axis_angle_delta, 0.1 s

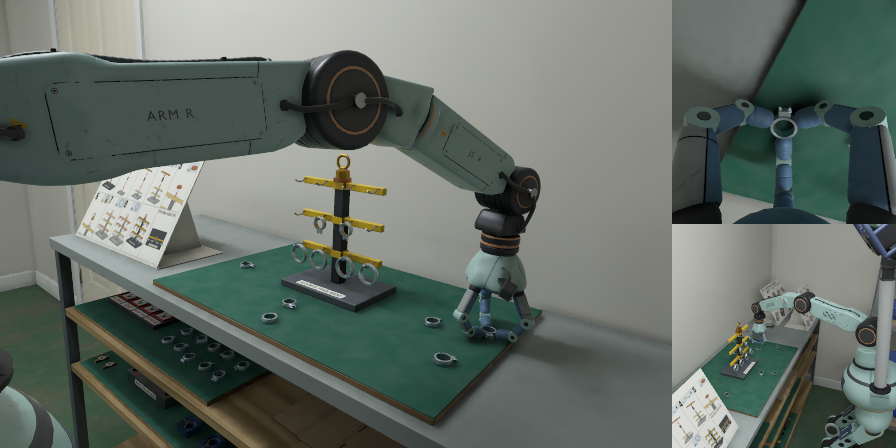R 642 -206 11, 0 0 -100, -2 100 0, 24, tips 0 -20 131, 18 10 131, -17 10 130. Base. Camera -63 -444 356, 75 62 -23, 64 -77 4

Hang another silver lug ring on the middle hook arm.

position: 0.0 0.0 0.1; gripper: 0.8; thumb: 0.0 1.4 -0.9; index: -1.8 -1.0 -1.4; middle: 1.8 -1.0 -1.3
base: 0.0 0.0 0.0
